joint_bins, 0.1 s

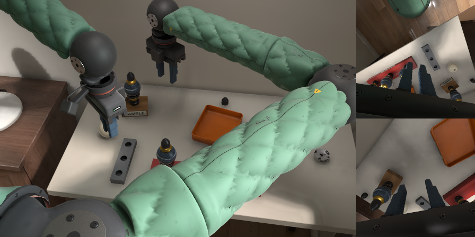R joints 89 40 -92 104 -92 87 -91, 769 -131 186, 0 -1 -100, -41 -91 1, 39. L joints 110 17 -100 131 102 -75 -104, 440 -102 282, 0 0 -100, 58 81 0, 14. Torso joints 712. Base. Camera -78 -430 913, 67 21 -71, 28 -96 -2

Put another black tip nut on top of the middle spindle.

128 120 129 124 128 129 132 90 128 128 128 128 128 128 128 32 128 128 128 128
